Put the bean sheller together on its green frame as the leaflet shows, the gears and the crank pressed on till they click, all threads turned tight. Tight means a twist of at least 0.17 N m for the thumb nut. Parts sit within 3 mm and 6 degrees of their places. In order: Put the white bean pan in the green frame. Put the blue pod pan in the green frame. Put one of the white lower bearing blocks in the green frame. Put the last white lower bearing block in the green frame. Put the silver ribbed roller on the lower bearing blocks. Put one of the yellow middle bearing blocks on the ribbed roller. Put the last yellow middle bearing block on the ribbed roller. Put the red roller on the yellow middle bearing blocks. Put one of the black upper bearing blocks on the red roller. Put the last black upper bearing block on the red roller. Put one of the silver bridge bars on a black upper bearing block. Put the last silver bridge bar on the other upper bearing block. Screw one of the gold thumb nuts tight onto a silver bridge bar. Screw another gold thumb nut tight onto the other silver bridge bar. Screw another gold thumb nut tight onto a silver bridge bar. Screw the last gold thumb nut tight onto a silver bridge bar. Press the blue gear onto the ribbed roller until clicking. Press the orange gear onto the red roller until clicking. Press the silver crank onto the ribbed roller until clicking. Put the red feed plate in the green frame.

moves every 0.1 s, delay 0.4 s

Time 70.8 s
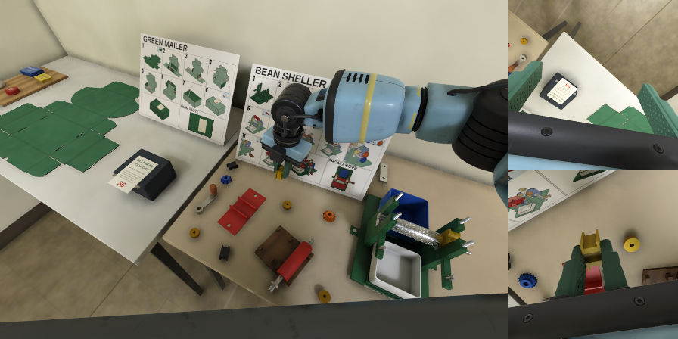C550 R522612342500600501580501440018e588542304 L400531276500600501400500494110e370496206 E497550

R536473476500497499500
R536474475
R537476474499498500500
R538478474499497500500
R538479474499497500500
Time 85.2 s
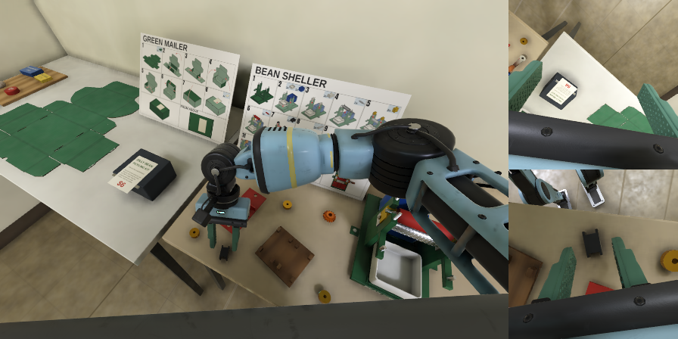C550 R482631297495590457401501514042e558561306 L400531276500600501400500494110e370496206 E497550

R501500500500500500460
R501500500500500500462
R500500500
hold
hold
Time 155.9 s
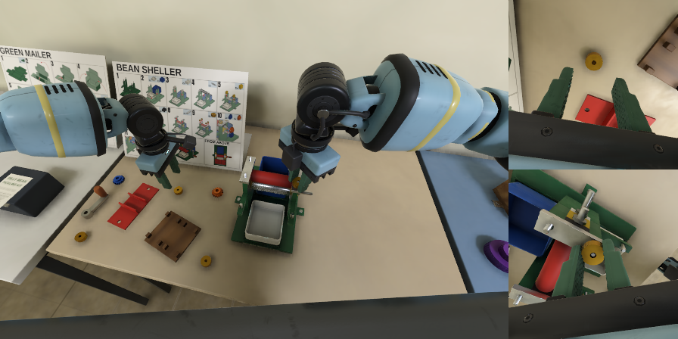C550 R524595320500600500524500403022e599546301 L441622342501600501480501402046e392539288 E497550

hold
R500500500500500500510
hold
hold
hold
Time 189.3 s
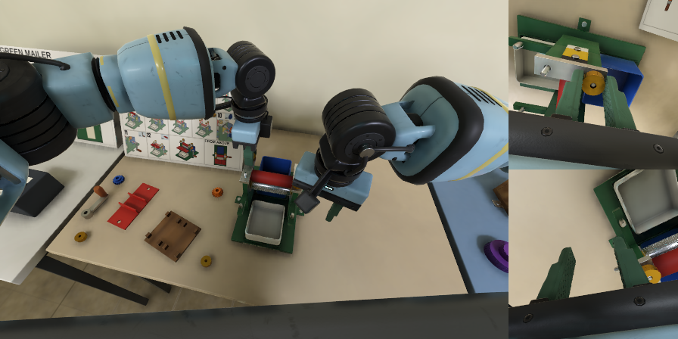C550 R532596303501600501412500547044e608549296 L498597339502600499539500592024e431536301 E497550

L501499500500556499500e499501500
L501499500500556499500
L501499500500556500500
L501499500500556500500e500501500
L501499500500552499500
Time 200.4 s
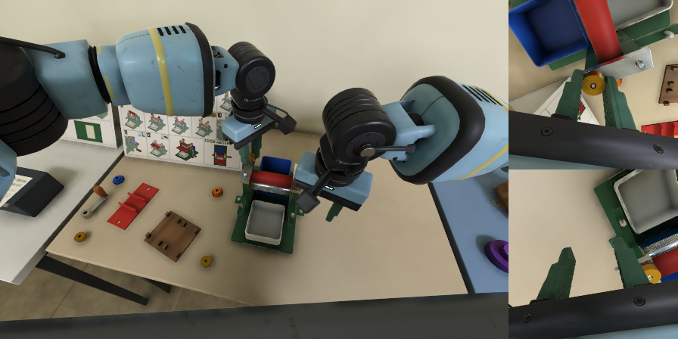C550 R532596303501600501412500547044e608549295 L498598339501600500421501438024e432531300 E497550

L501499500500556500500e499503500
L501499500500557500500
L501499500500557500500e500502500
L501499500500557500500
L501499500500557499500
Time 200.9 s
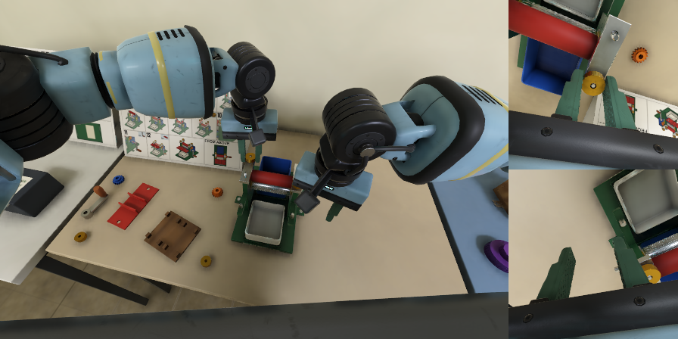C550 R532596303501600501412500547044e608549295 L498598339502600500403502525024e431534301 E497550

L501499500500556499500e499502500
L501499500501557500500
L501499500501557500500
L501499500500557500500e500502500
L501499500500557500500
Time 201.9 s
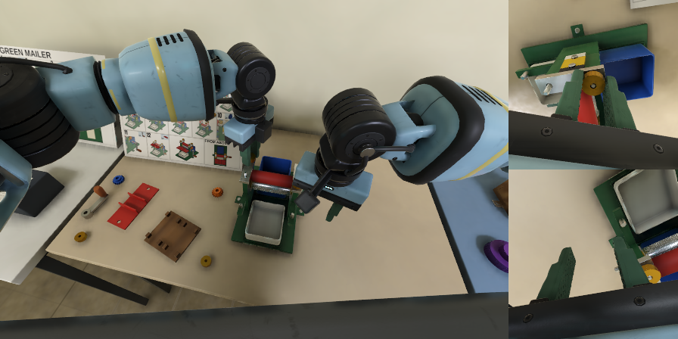C550 R532596303501600501412500547044e608549296 L498598339501600500574499567024e431538301 E497550

L501499500500557500500
L501499500500556500500
L501499500500551500500e500500500
L501499500500531500500
hold
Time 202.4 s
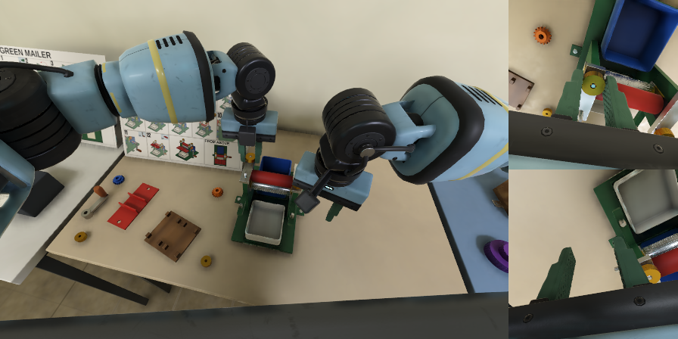C550 R532596303501600501412500547044e608549296 L497598340501600500591499458024e431539301 E497550

hold
L501499500500500499510
L501499500500500499508
L501499500500500500500
hold
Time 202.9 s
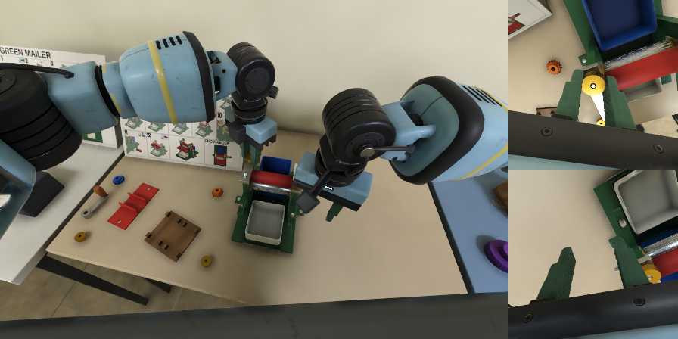C550 R532596303501600501412500547044e608549296 L497598339501600500568499427024e431539301 E497550

hold
L499501500500485500500
L499501500500462500500
L500500500500448500500e500497500
L500500500499444500500
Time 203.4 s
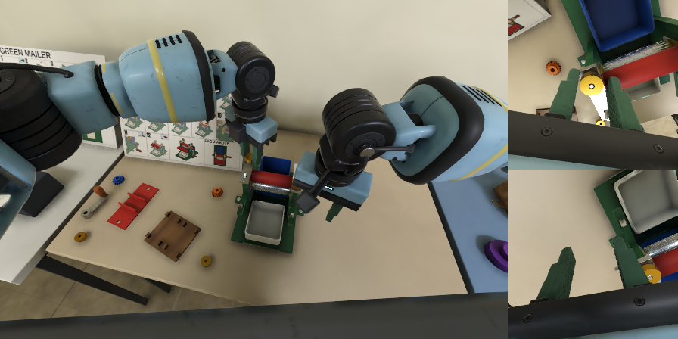C550 R532596303501600501412500547044e608549296 L498598340502600500568499427032e430539301 E497550

L500500500499443500500
L500500500500443500500e501496500
L500500500500444500500
L500499500500444500500
L500500500500443500500e501497500
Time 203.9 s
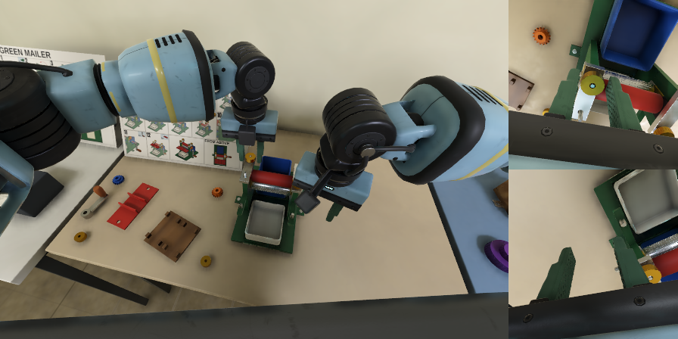C550 R532596303501600501412500547044e608549295 L498598339502600499600498509032e430539301 E497550

L500500500500444500500
L500500500499444500500e502496500
L500501500499443500500
L500499500500443500500
L500500500500444500500e501496500
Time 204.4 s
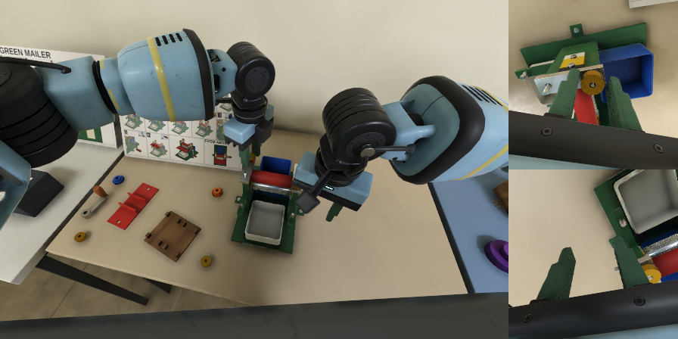C550 R532596303501600501412500547044e608549296 L498598340502600500541499591032e431537301 E497550

L500500500500443500500
L500500500500443500500
L500500500500444500500e500494499
L499500500500444500500
L500500500500444500500
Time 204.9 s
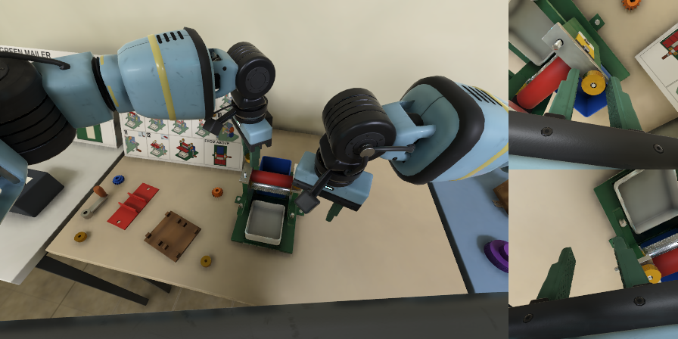C550 R532596303501600501412500547044e608549296 L498598340502600500439501580032e431535301 E497550

L500500500500443499500e500496500
L500500500500443499500
L499499500499451500500
L500500500499462500468
L500500500500476500500e500496499
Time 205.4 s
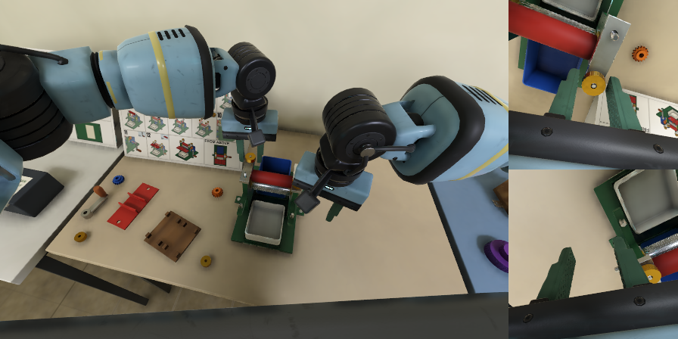C550 R532596303501600501412500547044e608549295 L498598339502600500401502485032e431533300 E497550

L500500500500490500500
hold
hold
L500500500500515500500
L500500500501537500500
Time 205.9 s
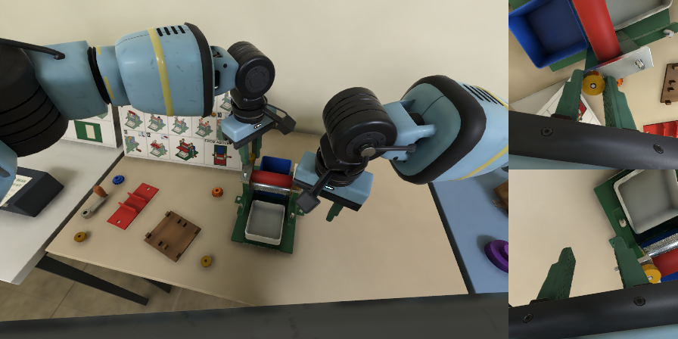C550 R532596303501600501412500547044e608549296 L498598339502600499427501431024e432531300 E497550

L500500500501551500500e498503500
L501500500500555500500
L501500500500555500500e500503500
L501500500500555500500
L501500500500555500500
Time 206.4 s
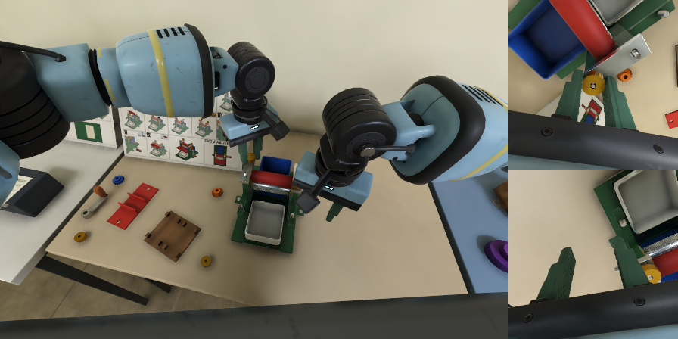C550 R532596303501600501412500547044e608549296 L498598339502600500402501482024e431533300 E497550

L501500500500555500500e499502500
L501500500500556500500
L501500500500556500500
L501500500500555500500e498502499
L501500500500555500500
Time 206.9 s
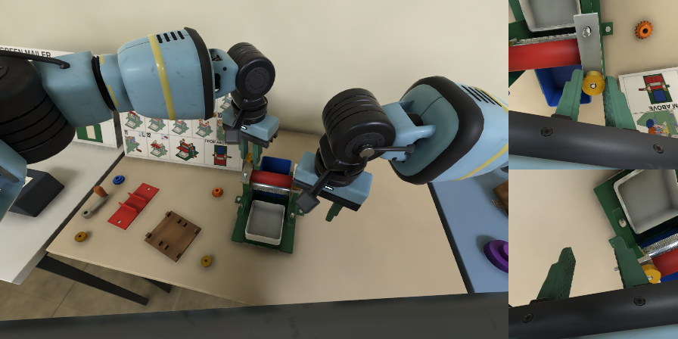C550 R532596303501600501412500547044e608549295 L498598339502600500435501576024e431535301 E497550

L501500500500555500500
L501500500500555499500e499502500
L501500500500555499500
L501500500501555500500
L501500500501556500500e500501500
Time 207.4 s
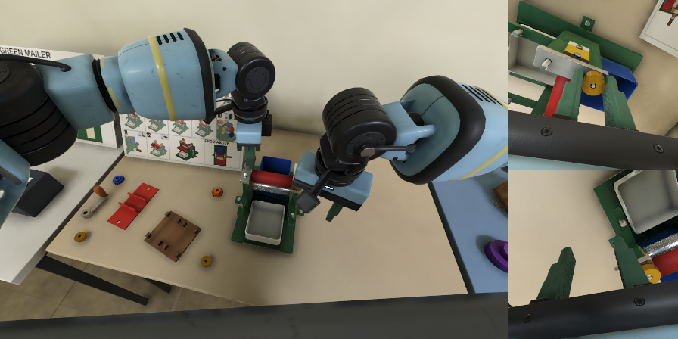C550 R532596303501600501412500547044e608549296 L498598339501600499523500597024e431537301 E497550

L501500500500556500500
L501500500500556499500
L501500500500555499500e499501500
L501500500501541500500
L501500500501518500500
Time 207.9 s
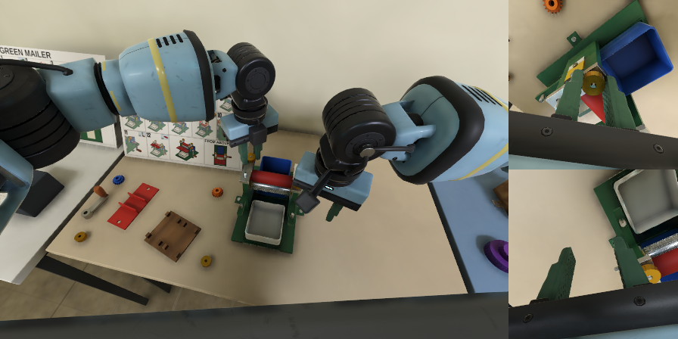C550 R532596303501600501412500547044e608549296 L498598340501600499598499519024e431538301 E497550

L501500500500505500500
hold
hold
L501499500500506499500
L501499500500514499500
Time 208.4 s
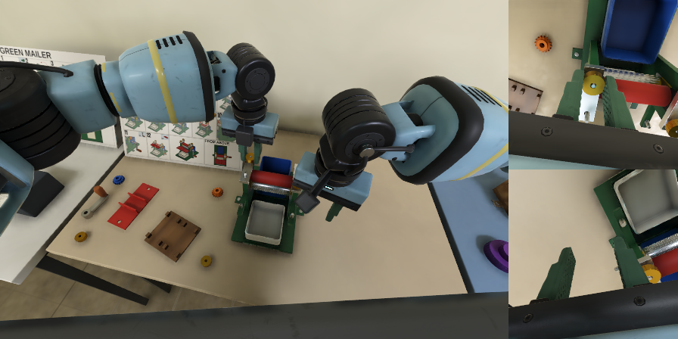C550 R532596303501600501412500547044e608549296 L497598340501600500596499472022e431538301 E497550

L501499500500515500500
hold
hold
L501500500500502500512
hold
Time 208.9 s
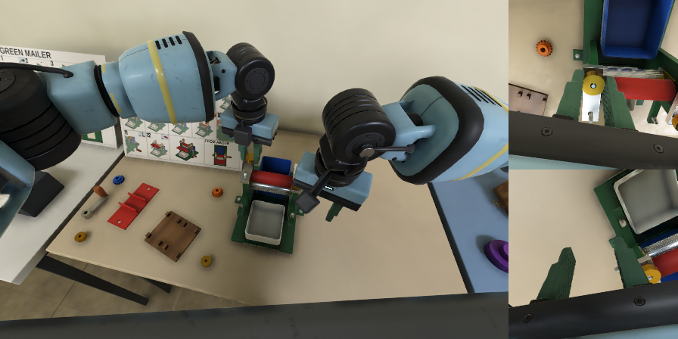C550 R532596303501600501412500547044e608549296 L497598340501600500591499459022e431539301 E497550

L500500500
R490504498500498500500 L499492500500497500500
R474510494500494500500 L498478499500492500500
R460516491500493500500 L491475498500481500500
R452519489500494500500e454510520 L481481495500469500500e480486496
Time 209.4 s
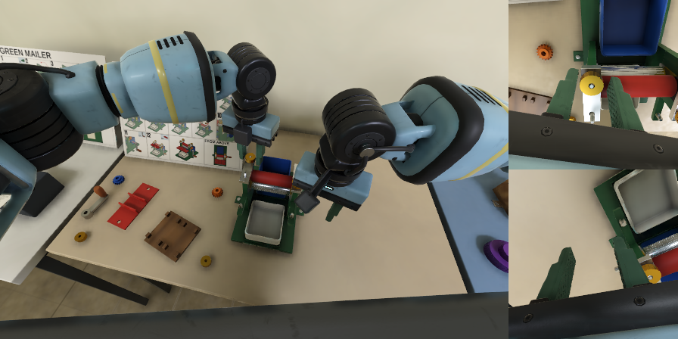C550 R531597303501600501412500547044e608549296 L498598340501600500590499457034e431539301 E497550

R450519489500495500500e450510518 L469490491500462500500e469489493
R449519489500495500500e449511513 L459497488501461500503e458494491
R449520489500495500500 L453503486500464500500e452500487
R449520489500495501500 L452508485500468500500e452502484
R450520489500495501500 L452512485500471500500e455503482
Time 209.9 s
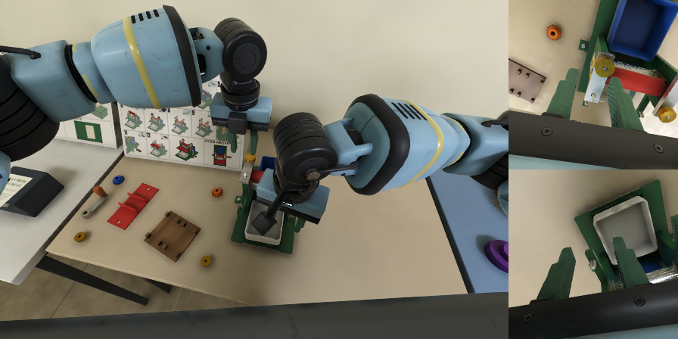C550 R511604299501600501407501538044e587554304 L490588337501600500600499499034e422533299 E497550

R450519489500495501500 L452512485500473500500e458504480
R454518489500494500500 L452513485499474500500e460506478
R460516491500493500500 L453515485499475500503e461507475
R473510494500495501500 L453515486500476500500e463507473
R489504498 L454515486500477500500e464507470
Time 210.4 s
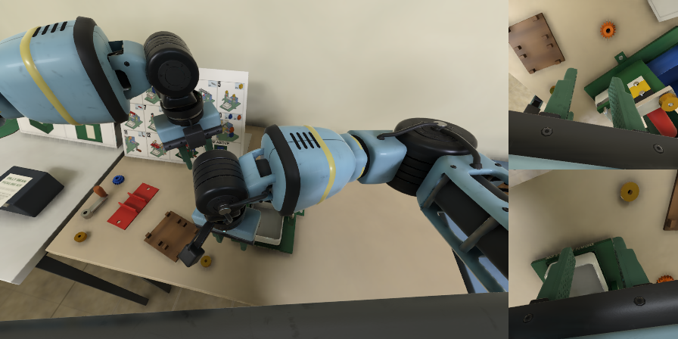C550 R483616293501600500404501529044e559561306 L464592329501600502583498556037e397534290 E497550

L454517486499477500500e467509469
L454516487500477500500e469508467
L454518486499477500500e472509466
L454517486500477500504e475509465
L455517486500476500500e477507464
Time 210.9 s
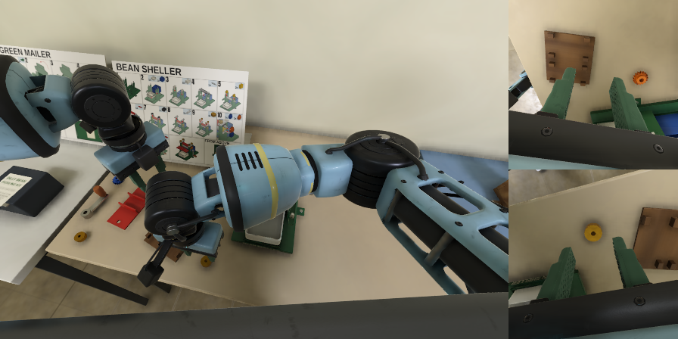C550 R471620290501600500402500522044e547563304 L438601321501600501549499587040e377538274 E497550

L455520485499475500500
L454518487500473500500
L454518487500472500500
L456518487500468500500
L458518488500464500500
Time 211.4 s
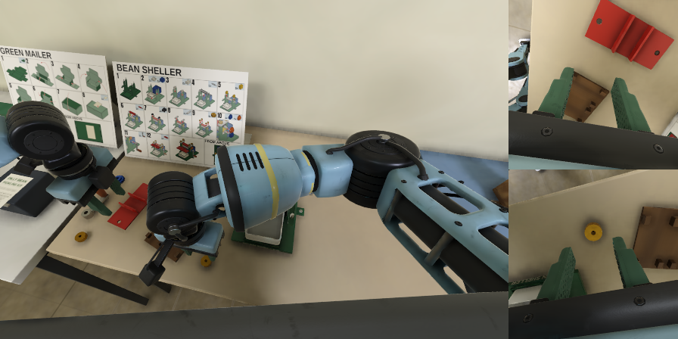C550 R471621290500600500402500522044e547564304 L412611313501600501506499600044e363543255 E497550

L466515490499462500500
L476511493500461500500
R500500500 L487506496500471500500
L495501499500487500500
L500500500
